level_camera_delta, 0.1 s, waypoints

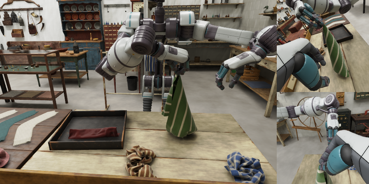R 184 217 841, 23 77 59, 96 -10 -25, 0, tips 18 49 153, 25 64 155, 6 58 153. L 404 283 813, -11 98 18, 98 8 19, 36, tips 22 -30 153, 30 -86 155, 6 -86 155. Base. Camera 1402, -1 36 93, 100 2 0

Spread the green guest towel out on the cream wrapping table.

R499475490475478503500t506523491i503481492m501496498 L502509486518479510501t500501501i500500500m500499500 B500500500
